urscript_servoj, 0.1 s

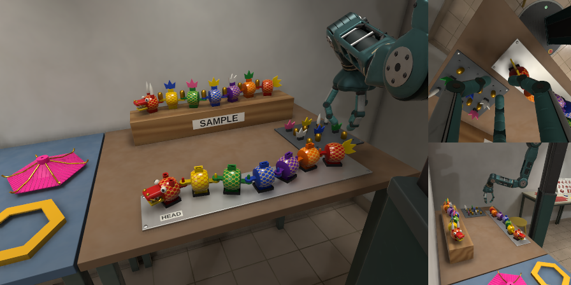R joints -10 2 100 -34 -83 -121, 424 1 895, -2 0 -100, -64 77 1, 38, tips 0 -27 152, 23 13 153, -24 14 152. Torso joints 812. Base. Camera -263 226 1187, 86 19 -47, 19 -98 -5
servoj([-0.1808, 0.0334, 1.7479, -0.5997, -1.4420, -2.1144])
rq_move(190)
set_thumb([0.000, -0.027, 0.152])
set_index([0.023, 0.013, 0.153])
set_middle([-0.024, 0.014, 0.152])
set_torso([0.812])
set_base([0.000, 0.000, 0.0000])

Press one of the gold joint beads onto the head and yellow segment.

servoj([-0.0984, 0.1818, 1.5036, -0.5799, -1.2997, -2.1508])
rq_move(199)
set_thumb([0.000, -0.025, 0.152])
set_index([0.020, 0.011, 0.152])
set_middle([-0.022, 0.013, 0.152])
set_base([0.000, 0.000, -0.0005])
